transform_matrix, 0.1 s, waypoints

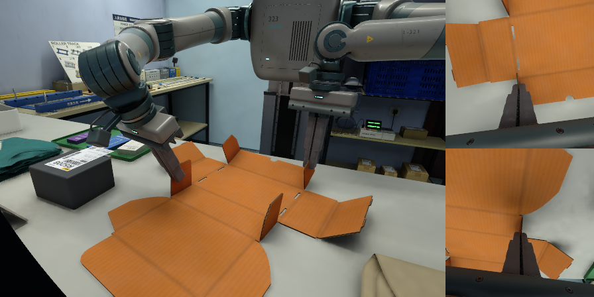R 677 -115 50, -46 11 -88, -23 -97 0, 2. L 523 152 70, 8 -2 -100, -23 -97 0, 2. Base. Camera 1093 171 311, -86 -36 -37, -40 92 2
right matrix: 0.857 -0.230 -0.460 0.677 -0.204 -0.973 0.107 -0.115 -0.472 0.002 -0.881 0.050; gripper: 0.002
left matrix: 0.969 -0.235 0.081 0.523 -0.234 -0.972 -0.015 0.152 0.082 -0.004 -0.997 0.070; gripper: 0.002
base: 0.000 0.000 0.000

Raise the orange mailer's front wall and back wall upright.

right matrix: 0.857 -0.228 -0.463 0.677 -0.201 -0.974 0.107 -0.115 -0.475 0.001 -0.880 0.050; gripper: 0.000
left matrix: 0.908 -0.227 -0.351 0.554 -0.210 -0.974 0.087 0.144 -0.362 -0.005 -0.932 0.067; gripper: 0.000
base: 0.000 0.001 0.000
